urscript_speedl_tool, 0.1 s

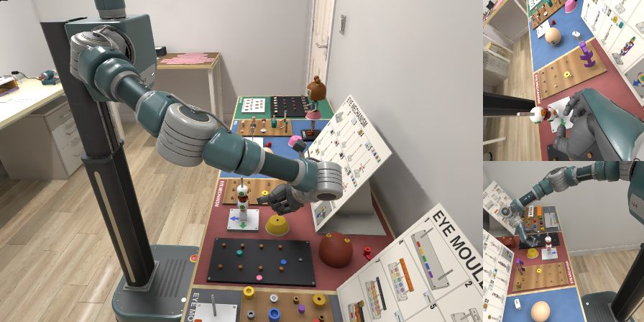R 29 523 642, -89 45 6, 33 56 76, 10, tips 18 29 107, 18 65 108, 6 43 74, -10 40 66, -21 39 60. Base. Camera 615, -2 52 85, 100 4 0

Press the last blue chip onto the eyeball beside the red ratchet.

speedl(in_tool([-0.104, -0.025, -0.016, -0.51, -0.41, 0.14]), a=5)
rq_move(230)
set_thumb([0.000, 0.000, 0.000])
set_index([0.000, 0.000, 0.000])
set_middle([0.000, 0.000, 0.000])
set_ring([0.000, 0.000, 0.000])
set_little([0.000, 0.000, 0.000])
set_base([0.000, 0.000, 0.00])
